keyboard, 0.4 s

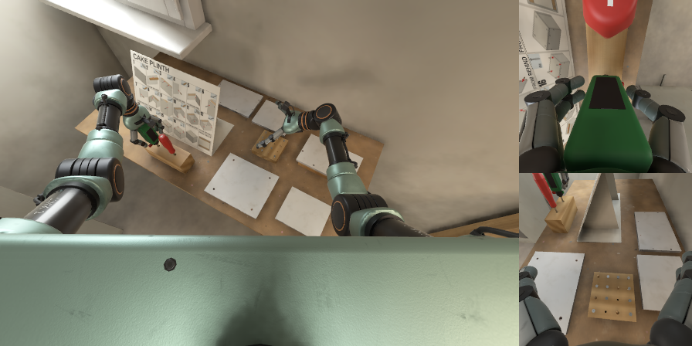R 28 653 503, -77 55 33, 39 0 92, 126, tips 0 -100 128, 12 102 129, -12 102 129. L -414 691 476, 1 100 0, -50 0 -87, 59, tips 0 39 145, 12 -37 146, -12 -38 147. Base. Camera 830, 0 91 42, 100 0 0

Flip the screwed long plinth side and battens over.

R> d6 f1 s2 k1 l1 thumb 0 11 10 index 0 -13 8 middle 0 -13 8 L> r3
